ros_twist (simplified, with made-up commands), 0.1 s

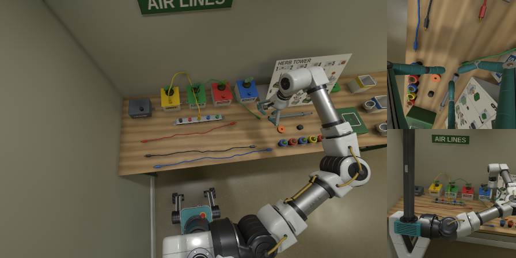R 610 -468 109, -8 -10 -99, 98 -19 -6, 33, tips 0 -22 167, 20 11 167, -20 12 167. Base. Camera 313 -16 849, 36 -4 -93, -12 -99 -1

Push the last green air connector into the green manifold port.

twist: {linear: {x: 0.011, y: -0.002, z: -0.015}, angular: {x: 0.00, y: 0.00, z: 0.00}}
gripper: {position: 0.033}
thumb: {thumb_x: 0.000, thumb_y: 0.000, thumb_z: 0.000}
index: {index_x: 0.000, index_y: 0.000, index_z: 0.000}
middle: {middle_x: 0.000, middle_y: 0.000, middle_z: 0.000}
cmd_vel: {linear: {x: 0.000, y: 0.000}, angular: {z: 0.00}}
